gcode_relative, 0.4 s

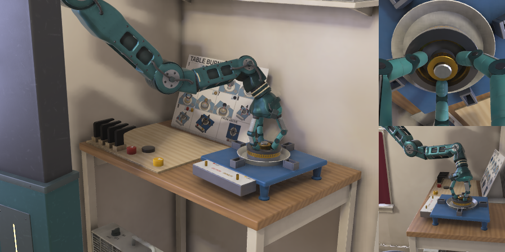R 525 -329 109, 0 -1 -100, -18 98 -1, 45, tips 0 -31 152, 27 16 152, -27 15 152. Base. Camera -923 -949 646, 81 50 -29, 52 -85 0

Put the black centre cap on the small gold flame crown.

G91 G1 X0.2 Y3.3 Z25.7 A-0.1 B0.1 C0.8 S64.7
M100 (thumb) 0.0 -9.2 0.0
M100 (index) 8.3 5.3 0.1
M100 (middle) -8.2 5.3 0.1
